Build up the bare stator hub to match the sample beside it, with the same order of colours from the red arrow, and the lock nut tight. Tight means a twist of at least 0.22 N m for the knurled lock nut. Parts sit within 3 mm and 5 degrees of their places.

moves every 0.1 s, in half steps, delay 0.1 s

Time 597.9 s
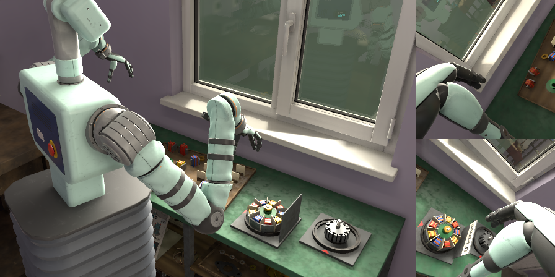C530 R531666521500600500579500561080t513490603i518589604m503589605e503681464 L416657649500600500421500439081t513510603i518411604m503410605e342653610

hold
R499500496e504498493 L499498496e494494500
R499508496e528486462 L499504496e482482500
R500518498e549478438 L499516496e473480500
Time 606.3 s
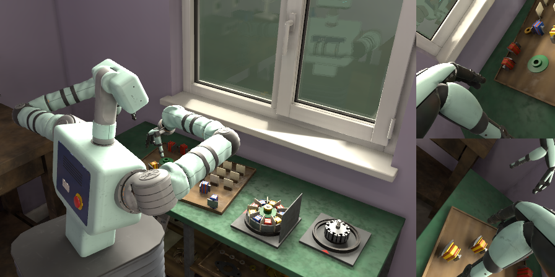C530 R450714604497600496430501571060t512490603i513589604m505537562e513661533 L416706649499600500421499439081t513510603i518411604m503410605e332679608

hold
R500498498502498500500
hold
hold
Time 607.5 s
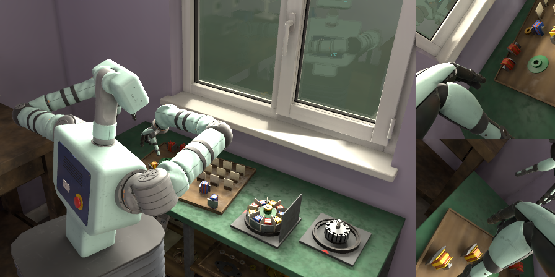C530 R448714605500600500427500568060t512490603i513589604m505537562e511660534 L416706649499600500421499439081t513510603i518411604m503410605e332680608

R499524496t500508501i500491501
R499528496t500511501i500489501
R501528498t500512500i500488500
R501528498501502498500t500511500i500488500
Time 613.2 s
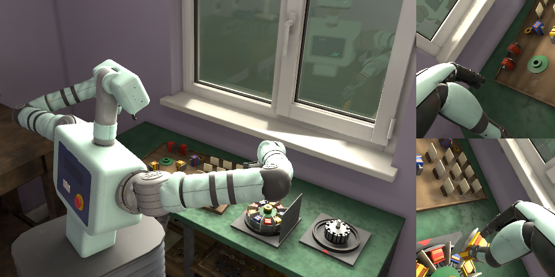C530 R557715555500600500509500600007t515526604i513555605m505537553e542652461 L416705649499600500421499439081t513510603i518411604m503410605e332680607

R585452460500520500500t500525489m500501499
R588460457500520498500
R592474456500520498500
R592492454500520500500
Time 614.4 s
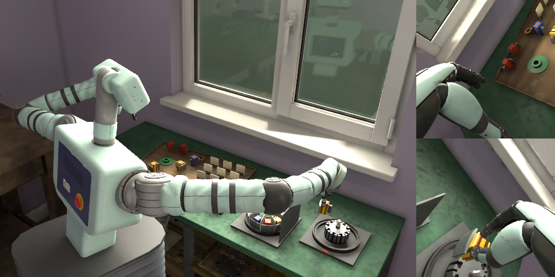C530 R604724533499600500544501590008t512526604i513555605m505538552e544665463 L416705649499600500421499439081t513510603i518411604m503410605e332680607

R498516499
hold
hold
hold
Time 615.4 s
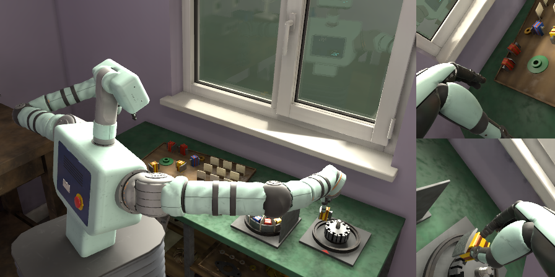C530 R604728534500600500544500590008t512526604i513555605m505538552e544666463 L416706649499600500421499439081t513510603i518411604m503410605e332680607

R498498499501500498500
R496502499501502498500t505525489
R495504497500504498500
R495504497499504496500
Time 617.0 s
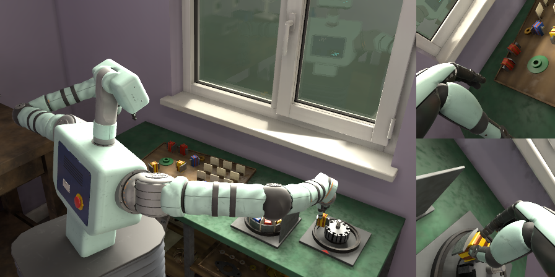C530 R603735534504600500549498587007t515526604i513555605m505538552e544667462 L416705649499600500421499439081t513510603i518411604m503410605e332680607

R500510498
R500512498
R500510498
R497508497
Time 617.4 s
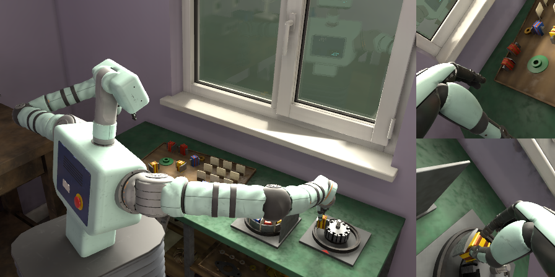C530 R603738534504600499549498587007t514526604i513555605m505538552e544669463 L416706649499600500421499439081t513510603i518411604m503410605e332680607

R497506497
R498506499
R498506499
R498506499
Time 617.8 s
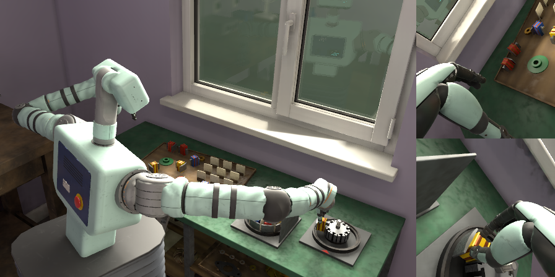C530 R603740533504600499549498587007t513526604i513555605m505538552e544670463 L416706649499600500421499439081t513510603i518411604m503410605e332680607

R500508498
R500508498
R498504499
hold
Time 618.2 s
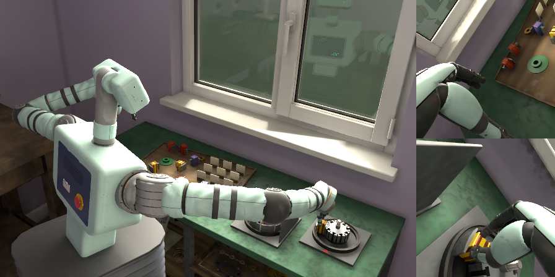C530 R603742533504600500549498587007t513526604i513555605m505538552e544671463 L416705649499600500421499439081t513510603i518411604m503410605e332680607

hold
R498500499t502519493i503481493
Rt501506498i501493498
Rt500499500i500501500
R498500500500498500500t500499500i500501500
Rt500498500i500501500
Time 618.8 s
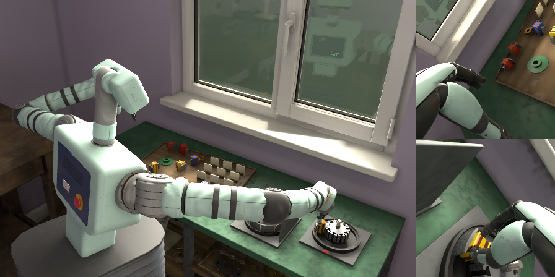C530 R603742534504600500549498587010t513524604i513557605m505538552e544672463 L416706649499600500421499439081t513510603i518411604m503410605e332680607

R498494499i500501500
R498476499
R500456498e500472498
R500436498t500499500m500500501
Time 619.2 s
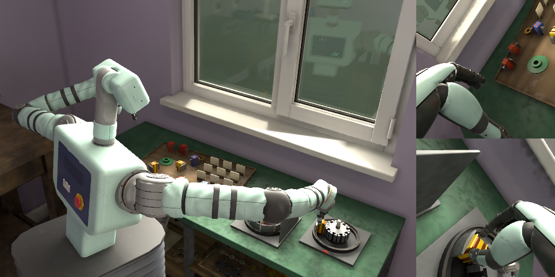C530 R603738534505600500548498588012t513523604i513558605m505538552e544669463 L416705649499600500421499439081t513510603i518411604m503410605e332680607

R498422499t500498500i500499500m500499505
R498418499m500498506
R498418499m500499506
R500416498m500500502
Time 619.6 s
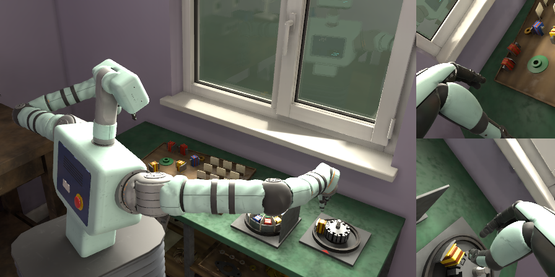C530 R603721534505600500548498587012t512522604i513557605m505536558e543660460 L416706649499600500421499439081t513510603i518411604m503410605e332680607

R500422498m500500502
R498452499m500500502
R498482499m500499503
Rm500500502
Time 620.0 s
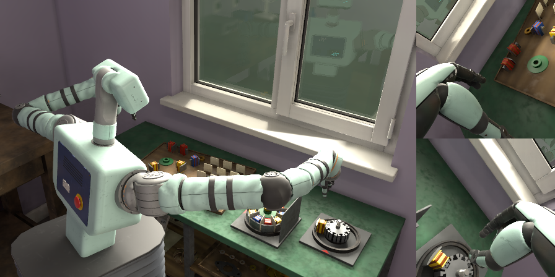C530 R603711534505600500548498587012t512521604i513557605m505536561e543656459 L416706649499600500421499439081t513510603i518411604m503410605e332680607

hold
Rm500501501
hold
B500504504
B501515517
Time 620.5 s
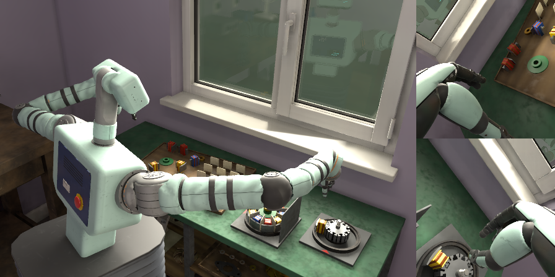C530 R603711534504600500548498588013t512521604i513557605m505536562e542656460 L415705649499600500421499438081t513510603i518411604m503410605e331680607

B503530534
B503543549
B503551558
L491502506500500498500 B503554561
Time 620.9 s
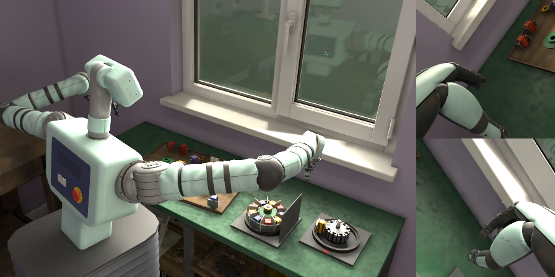C530 R587711575504600500535498593013t512521604i513557605m505537562e537656492 L386706663499600500430499428081t513510603i518411604m503410605e308680609

B503550557
B502541546
B502527531
B501512514
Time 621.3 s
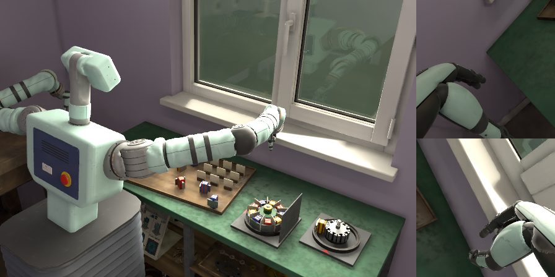C530 R563710613505600500522499597013t512521604i513557605m505537562e528656523 L352706672500600499441500419081t513510603i518411604m503410605e284680607

hold
hold
L500496498
hold
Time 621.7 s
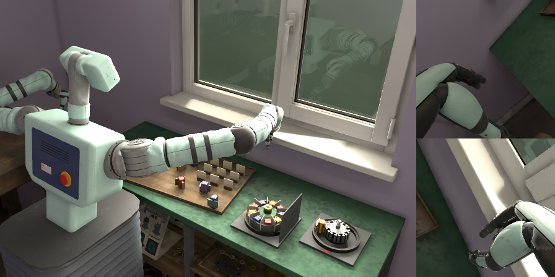C530 R565711613504600501522498598013t512521604i513557605m505537562e527656524 L353705671499600500441500419081t513510603i518411604m503410605e283680607

hold
hold
hold
hold
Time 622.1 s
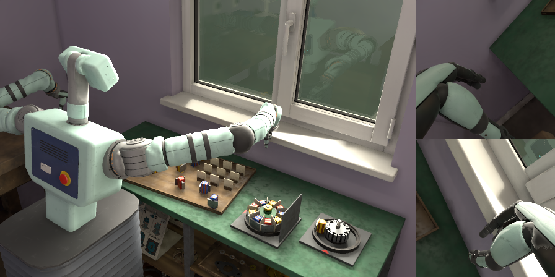C530 R564711613504600501522498598013t512521604i513557605m505537562e527656524 L352706671500600500441500419081t513510603i518411604m503410605e283680607

R496498501
R481502515497500503500
R455512536491500504500e498516540
R426522560485500506500e493526562
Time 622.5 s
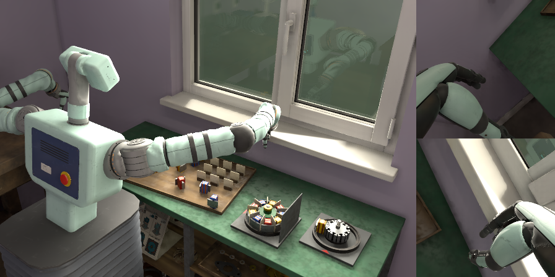C530 R559712617502600498522502598013t512521604i513557605m505537562e527657528 L352705671500600500441500419081t513510603i518411604m503410605e283680607

R399530581479504507500e482532587
R375532595478510503500e472542604
R358532599481516499500e460552611
R348526600486524495500e444558613
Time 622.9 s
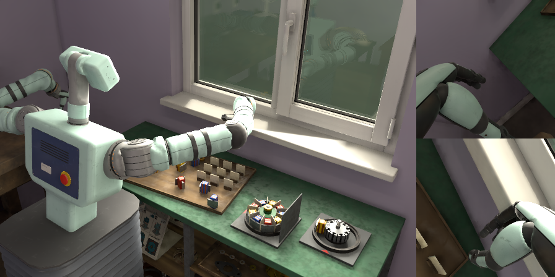C530 R533720637499598482528518594013t512521604i513557605m505537562e521666549 L352706671500600500441500419081t513510603i518411604m503410605e283680607

R342518595494532493500e429560611
R344512586504538491500e418562601
R352500574514542488500e413560588
R365492561520542491500e411554572
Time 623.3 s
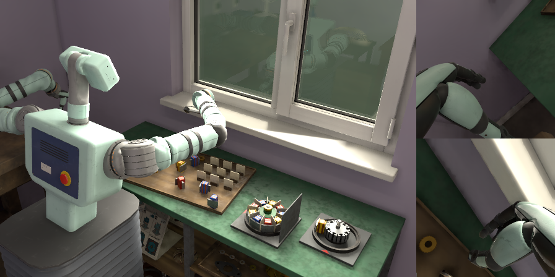C530 R500723656500599483554515583013t512521604i513557605m505537562e504679571 L352706671500600500441500419081t513510603i518411604m503410605e283680607

R384486546523538494500e417546556
R406484530522534497500e428536541
R436486518518526498500e445526526
R463490509512514499500e465514515
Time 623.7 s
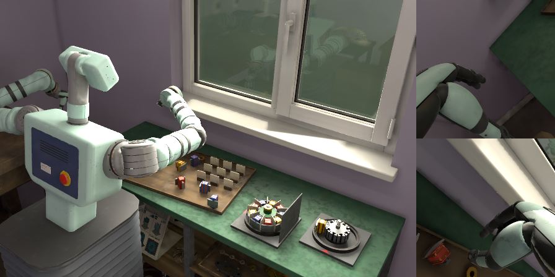C530 R479720665500600498573501568013t512521604i513557605m505537562e489687580 L352706671500600500441500419081t513510603i518411604m503410605e283680607

Re485506506
R499496496
R501496496500500500500
hold
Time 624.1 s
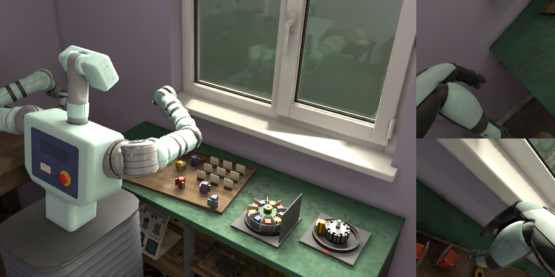C530 R477720666500600500575500566013t512521604i513557605m505537562e487688580 L352706671500600500441500419081t513510603i518411604m503410605e283679607

R500500498t500497501i499503500
R499520496t500495501i499505500
R501544496
R501554496t500497500
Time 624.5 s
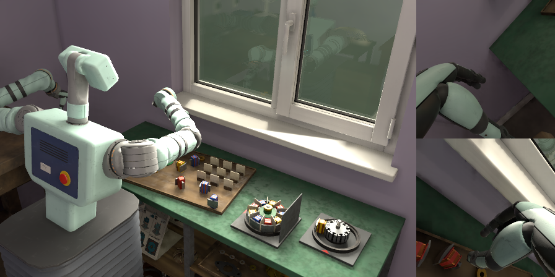C530 R477725666500600500575500566018t512518605i512561605m505537562e487690580 L352706671500600500441500419081t513510603i518411604m503410605e283679607

R499554496i500501500
R499534496
R501508498500502500500
hold
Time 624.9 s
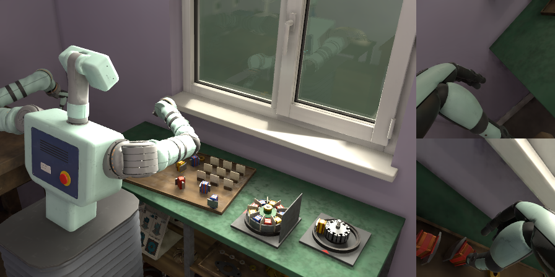C530 R477734666500600500575500566020t512516605i513562605m505537562e486694579 L352706671500600500441500419081t513510603i518411604m503410605e283679607

R499496496
R499498496
R503514495502502500500
R504532493502506501500
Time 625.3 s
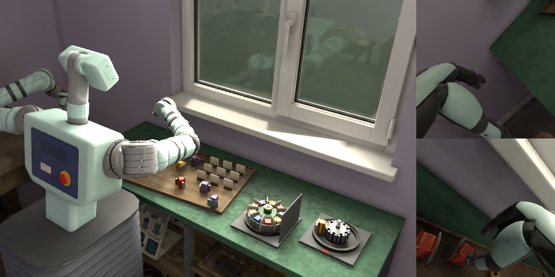C530 R477735665500600500576500565020t512516605i513562605m505537562e486694579 L352706671500600500441500419081t513510603i518411604m503410605e283679607

R502536493
R501530496500502500500t500502500i500498500
R500522498t501506499i501495499
R500514498t500502500i500498500
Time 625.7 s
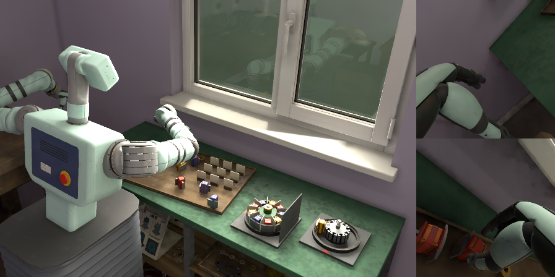C530 R477742665500600500577500564018t513518605i513560605m505537562e484697578 L352706671500600500441500419081t513510603i518411604m503410605e283679607

Rt500505500i500495500
R501498496500498500500
Rt500504500i500495500
R501498496500500500500t500504500i500495500
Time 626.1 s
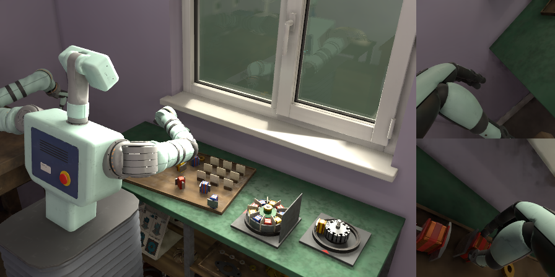C530 R477743665500600500577500564011t513523605i513556606m505537562e484698578 L352706671500600500441500419081t513510603i518411604m503410605e283679607

Rt500504500i500499500
R500496498t500505499i500494499
Rt501514495i502484494m500500498
Rt502523491i504475490m500500497
Rt503525489i505474488
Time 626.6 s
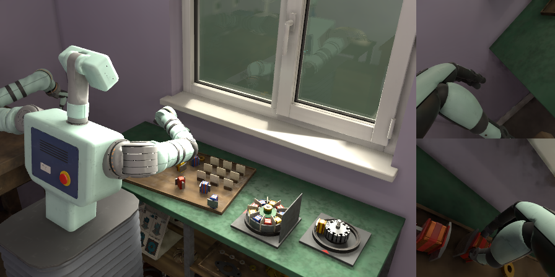C530 R477744665500600500577500564008t513524604i513554605m505537561e484698578 L352706671500600500441500419081t513510603i518411604m503410605e283679607

R499482496t503526490m500500497
R501464496
R501444496t504525490m500500497e510476508
R501428496t504526489i504475489e512468507
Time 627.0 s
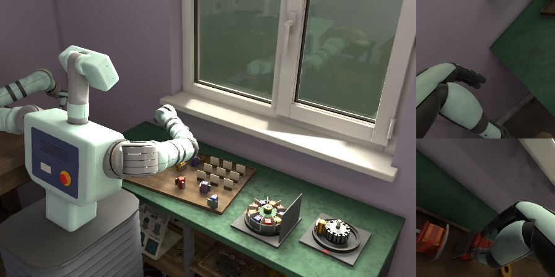C530 R477739665500600500577500564008t512525604i513553605m505537558e486695579 L352706671500600500441500419081t513510603i518411604m503410605e283680607

R513424486500502500500e521472501
R528428472m500500498
R546444453500504500500
R563462439
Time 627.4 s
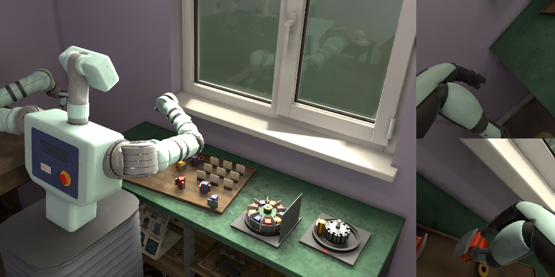C530 R481724661500600500578500563007t512525604i514554605m505537556e494692576 L352706671500600500441500419081t513510603i518411604m503410605e283680607

R575480428500504500500m500500498
R582492422500506500500
R583498421498506500500
R583498421498506500500
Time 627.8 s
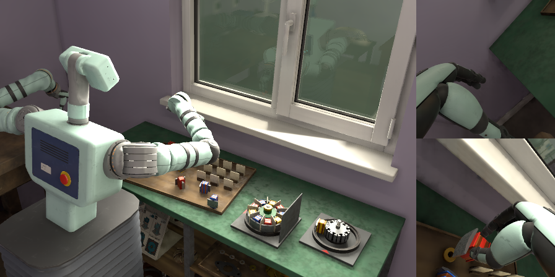C530 R498720646500600501580499560007t512525604i514554605m505537553e508695561 L352706671500600500441500419081t513510603i518411604m503410605e283680607

R583498420498506500500
R583498420498506500500e548496420
R583498420498506500500
R583498420498506500500
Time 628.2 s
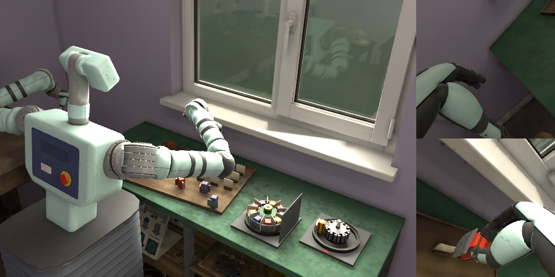C530 R516721629500600501582500557007t512525604i514554605m505537553e519695543 L352705671500600500441500419081t513510603i518411604m503410605e283680607

R583498421
R582498422500504500500
R582496422500506500500
R582496422500506500500t505525490m500501499
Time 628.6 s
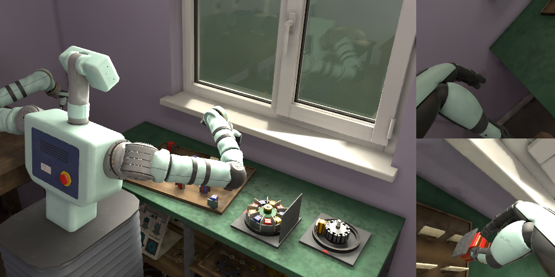C530 R534721612500600501584500554007t512525604i514554605m505537553e525693524 L352706671500600500441500419081t513510603i518411604m503410605e283680607

R583496420500506500500
R582496422498506499500
R582496422498506499500
R580496422500506500500
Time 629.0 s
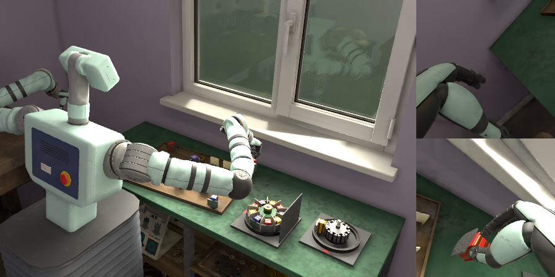C530 R552721595500600500586500551008t514525604i514554605m505538552e526689507 L352705671500600500441500419081t513510603i518411604m503410605e283680607

R580488422500506500500
R580476424500506498500
R577462427
R571450429500504500500
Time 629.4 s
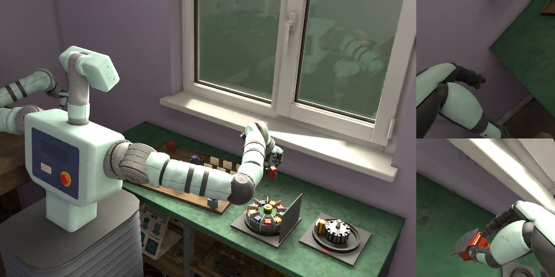C530 R570718579500600500588500547008t515525604i513554605m505538552e526682496 L352705671500600500441500419081t513510603i518411604m503410605e283680607

R571444431500506500500
R571446431500506498500
R573464428500506498500
R578486425
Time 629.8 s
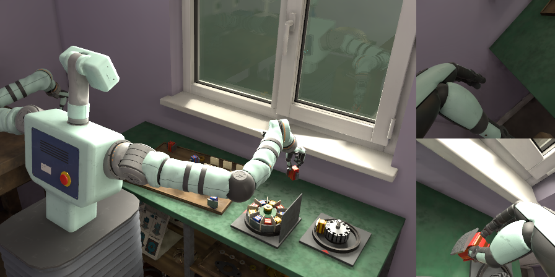C530 R586707564500600500590500544008t515525604i513554605m505538552e525675491 L352705671500600500441500419081t513510603i518411604m503410605e283680607

R578512425500504500500
R573532428500506498500
R561548439500506498500t501526490
R548560453
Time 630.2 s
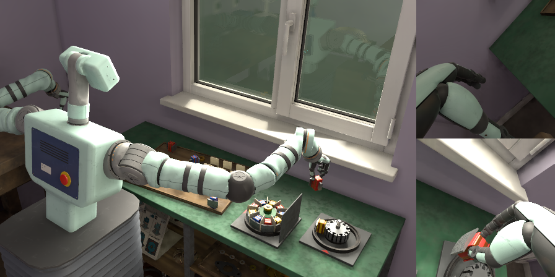C530 R603711548500600501591500541008t515525604i513554605m505538552e525679493 L352705671500600500441500419081t513510603i518411604m503410605e283680607

R536560464
R525552475498502499500
R511542487
R501532496500502498500
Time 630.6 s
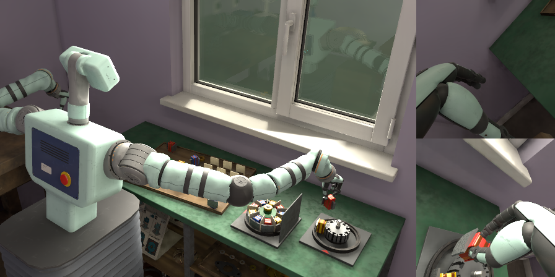C530 R611724541499600500592500540008t513525604i513554605m505538552e525684496 L352705671500600500441500419081t513510603i518411604m503410605e283680607

R498516500
R496502501
hold
hold
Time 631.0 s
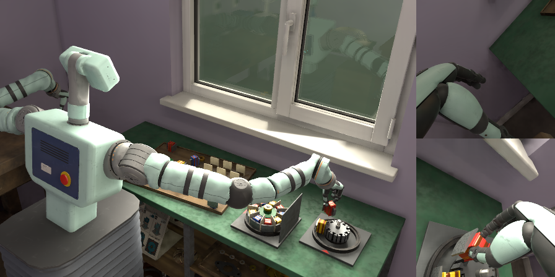C530 R611728541500600500592500539008t513525604i513554605m505538552e525686496 L352705671500600500441500419081t513510603i518411604m503410605e283680607

hold
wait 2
R496496501
hold
hold
